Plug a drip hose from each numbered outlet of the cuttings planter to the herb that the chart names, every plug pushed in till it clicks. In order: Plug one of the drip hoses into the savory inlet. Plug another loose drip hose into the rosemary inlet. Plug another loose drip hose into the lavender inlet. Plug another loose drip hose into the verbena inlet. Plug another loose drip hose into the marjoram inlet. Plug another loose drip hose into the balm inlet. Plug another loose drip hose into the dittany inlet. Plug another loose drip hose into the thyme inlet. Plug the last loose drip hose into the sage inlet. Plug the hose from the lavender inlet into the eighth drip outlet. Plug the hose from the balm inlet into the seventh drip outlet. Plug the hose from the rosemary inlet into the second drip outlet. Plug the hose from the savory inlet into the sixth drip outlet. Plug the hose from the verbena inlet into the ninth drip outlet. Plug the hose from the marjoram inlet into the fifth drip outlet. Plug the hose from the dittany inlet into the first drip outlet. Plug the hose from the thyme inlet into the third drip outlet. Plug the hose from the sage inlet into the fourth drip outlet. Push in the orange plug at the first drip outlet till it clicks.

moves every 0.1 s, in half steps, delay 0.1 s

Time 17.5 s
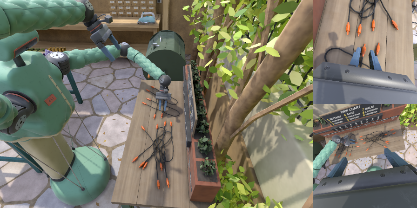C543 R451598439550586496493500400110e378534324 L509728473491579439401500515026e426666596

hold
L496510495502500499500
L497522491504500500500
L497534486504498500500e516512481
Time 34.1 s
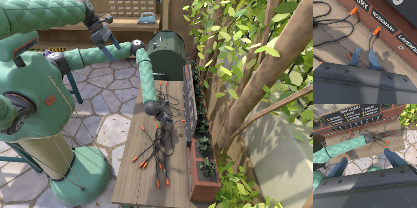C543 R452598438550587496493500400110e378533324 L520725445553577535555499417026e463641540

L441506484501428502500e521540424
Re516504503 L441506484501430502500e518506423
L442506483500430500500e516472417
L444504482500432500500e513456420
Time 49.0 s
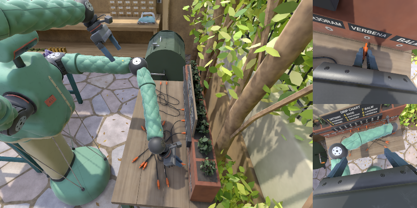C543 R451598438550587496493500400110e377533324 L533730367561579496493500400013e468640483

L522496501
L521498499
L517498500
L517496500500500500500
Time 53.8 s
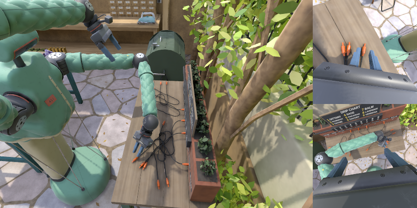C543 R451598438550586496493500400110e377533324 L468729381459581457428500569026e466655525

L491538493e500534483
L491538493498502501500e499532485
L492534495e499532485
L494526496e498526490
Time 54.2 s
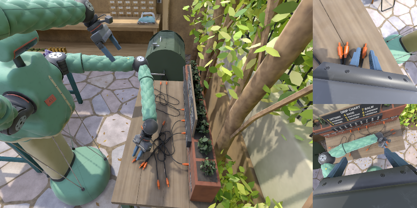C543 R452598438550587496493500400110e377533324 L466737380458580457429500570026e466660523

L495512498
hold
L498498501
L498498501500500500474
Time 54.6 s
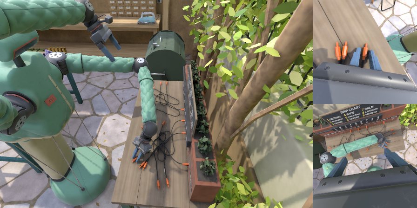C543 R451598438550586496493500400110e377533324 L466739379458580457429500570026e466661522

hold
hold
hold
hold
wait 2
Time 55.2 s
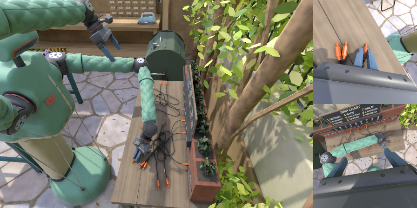C543 R451598438550587496493500400110e377533324 L466739379458580457429500570012e466662522

L502476506
L508456510500496500500
L525442516500482500500e499470522
L541444519500466500500e497462533
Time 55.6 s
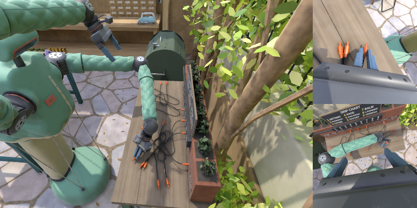C543 R452598438550587496493500400110e377533324 L469732381460580455425500566012e466657526

L554462518500448500500e495462538
L562484517498434501500e493460539
L566494516497430499500
L566494516499428498500
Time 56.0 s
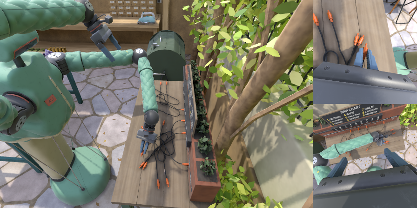C543 R452598438550586496493500400110e377533324 L482728384484579441404500527012e464645534

L556494513500436500500e500426489
L549494512500442500500
L547496510500446500500e501446474
L545496511500448500500e502504493
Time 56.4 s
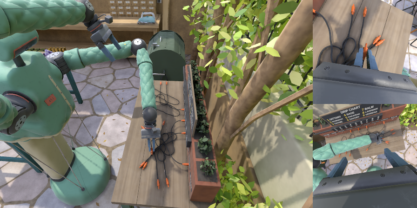C543 R451598438550586496493500400110e378533324 L494727387510579440402500482012e464628531

L545496511500448500500e502556512
L552496515500442500500e503576514
L559496514499436498500
L563494515499430498500
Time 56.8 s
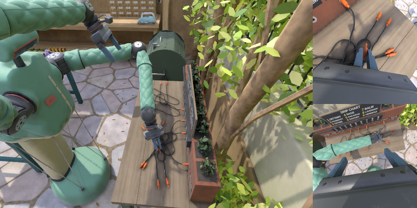C543 R452598438550587496493500400110e377533324 L505727390534579450418499443012e464639534

L562496513499428498500e510540464
L565494514499426498500e513528450
L562494513502428499500
L563498515502430499500
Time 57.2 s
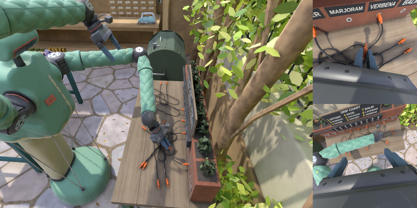C543 R451598438550587496493500400110e377533324 L519727393555579473457499409012e466645526

L569500513502432499500e512524423
L564508510502450499500e508522435
L553514504500474500500e505524451
L535514502
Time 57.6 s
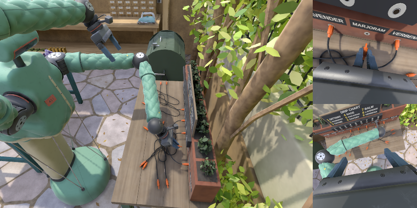C543 R452598438550586496493500400110e378532324 L534728395561579495493500400012e468649515

L513508500
hold
hold
hold
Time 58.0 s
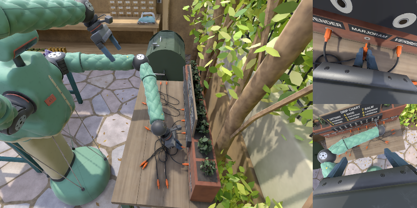C543 R451598438550586496493500400110e377533324 L536730394561579495493500400012e468650514

hold
L511498500
L522498501
L523498500
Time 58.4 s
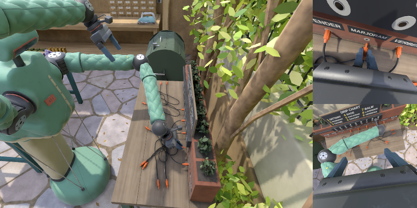C543 R451598438550587496493500400110e377533324 L538730394561579495493500400012e468650513

L518496502
L515494501
L517494500500500500500
L521496499500500500500
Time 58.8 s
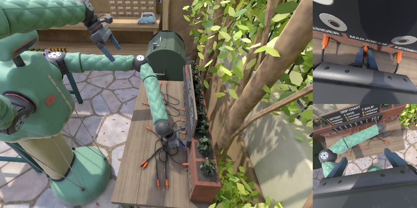C543 R451598438550586496493500400110e377533324 L541730394561579496493500400012e468651512

L519496499e501504485
L517496500
L515496501500500494500
L509498501498500490500
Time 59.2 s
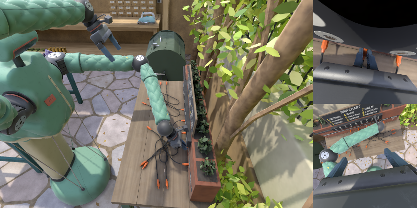C543 R451598438550587496493500400110e378533324 L543730394560580496493500400012e468651510

L508498499498500488500
L509498501498500490500
hold
hold
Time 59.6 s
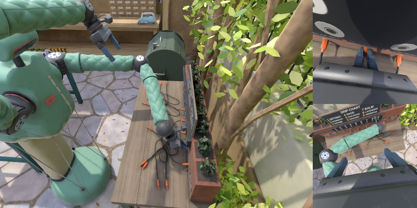C543 R451598438550586496493500400110e378533324 L543730394563577496493500400012e468651511

L504496500
L501498502499500496514
L499498503
hold
L498496501
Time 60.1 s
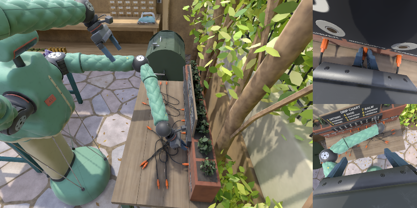C543 R452598438550587496493500400110e378533324 L543730394564577495493500400026e468651511

L494492500
L484480502
L469468503500502500500e500486506
L440466494500510500500e499482515
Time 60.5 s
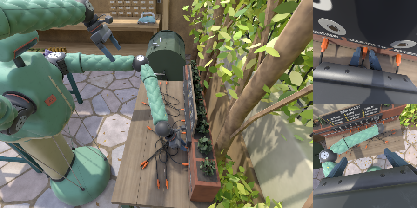C543 R451598438550587496493500400110e377533324 L541728394564576495493500400026e468649513

L419472483500522500500e499486515
L420484462501538502500e499494513
L435494441501554502500e500498504
L456502427501562502500e501504491
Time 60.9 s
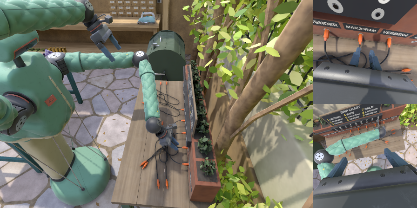C543 R451598438550586496493500400110e377533324 L526723388562577482472500404026e468645516

L468502420501568502500e503500480
L474500418501570504500e504496471
Re515506501 L474500420501570502500e503496463
Re515508501 L475498422501566502500e504496454
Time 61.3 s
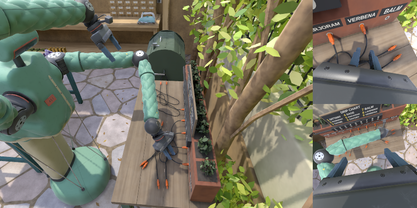C543 R452598438550587496493500400110e378533324 L519725371544578457430500429026e468643511

Re515510499 L478500429501560502500e503492445
Re515508499 L479502433501558502500e502512444
L480506435500556500500e501550451
L479512444500550500500e500574453
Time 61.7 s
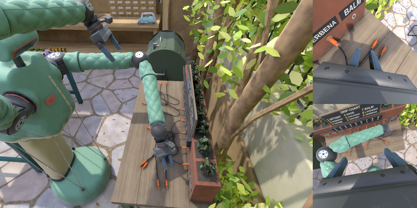C543 R451598438550586496493500400110e378533324 L515726355520579443406500466026e469644501

L481510456500540500500
L488504468500530500500
L492500484500516500500
hold
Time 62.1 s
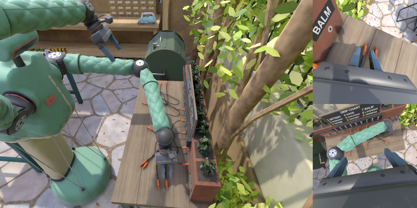C543 R452598438550587496493500400110e378533324 L512728346504580440400499493026e468654495

hold
hold
L499510498
L500526494502502499500
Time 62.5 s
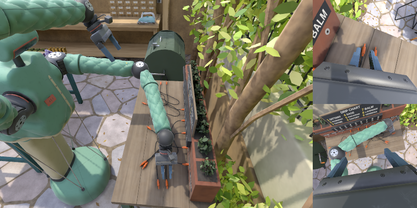C543 R451598438550586496493500400110e378533324 L512728346504580440400500493026e468654495

L499538492
L497538491500502500500
L497532493e495534476
L498524494
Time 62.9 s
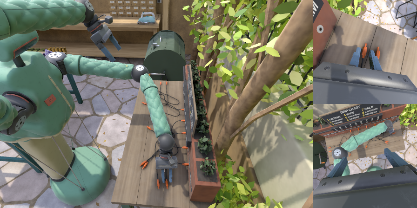C543 R452598438550587496493500400110e378533324 L512737344503580440400499495026e468660491

L499510498
hold
hold
L498498501500500500474
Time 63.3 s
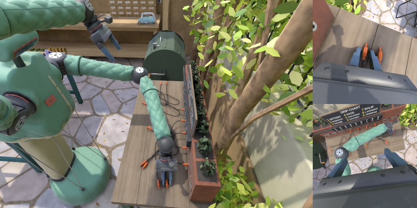C543 R451598438550586496493500400110e378533324 L512739343503580440400500495026e468661490

hold
hold
hold
hold
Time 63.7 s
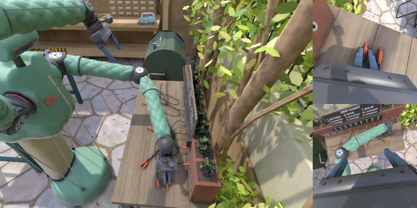C543 R452598438550587496493500400110e378533324 L513739343503580440400500495013e468661490

hold
hold
L496498501
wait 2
L496478508
L496456512500498500500
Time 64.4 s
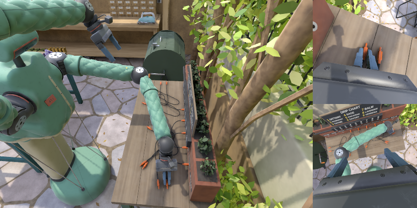C543 R451598438550587496493500400110e378533324 L512739343503580440400500495013e468660491

L503440514500484500500
L507440512500468500500e506434498
L510458505499456498500
L513480495499448498500e500458472
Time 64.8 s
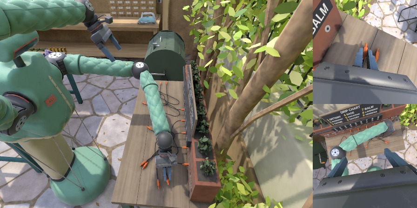C543 R451598438550587496493500400110e377533324 L514728346513580441402500478013e469645493

Re515506501 L514496491500444500500e498518473
L516496492500438500500e497542474
L519494493499432498500
L521492492499430498500
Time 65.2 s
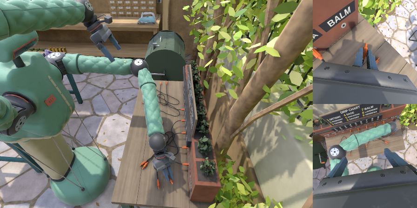C543 R452598438550587496493500400110e378533324 L517727344536580452420500440013e468648487

L521492492499428498500
L518494491499428498500e486514418
L520494490499428498500e482516411
L527496492499432498500e478518406
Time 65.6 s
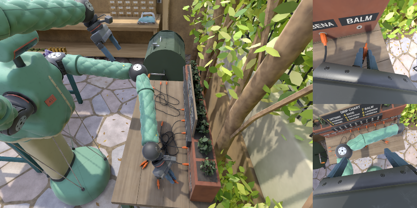C543 R451598438550587496493500400110e377534324 L522727341556579476461500408013e466649472

L532504494500444500500e476526413
L537512497502470499500e480530435
L534516500502490499500e486532463
Le492518479
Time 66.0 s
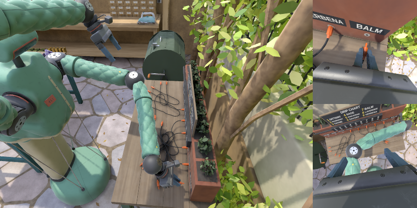C543 R451598438550587496493500400110e378533325 L530729340561579496492501400013e463652460

L501498502
hold
hold
L498498501
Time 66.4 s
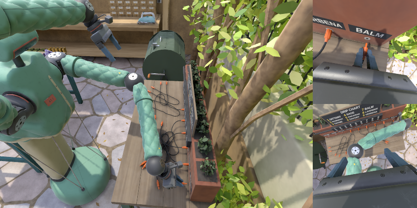C543 R451598438550586496493500400110e378533325 L531729340562579496492500400013e462652459

hold
L509498501
L520498501499500503500
L522496501
